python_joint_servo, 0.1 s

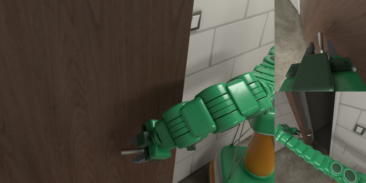R joints -61 29 -2 -6 -42 37 22, 626 657 1029, 56 -27 -78, 25 -84 47, 44. Camera 530 1158 1576, 15 -81 -56, -98 -18 0
arm.servo_j([-1.057, 0.498, -0.032, -0.106, -0.732, 0.651, 0.383])
arm.gripper.move(0.044)

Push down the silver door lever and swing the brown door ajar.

arm.servo_j([-1.057, 0.494, -0.033, -0.100, -0.728, 0.647, 0.391])
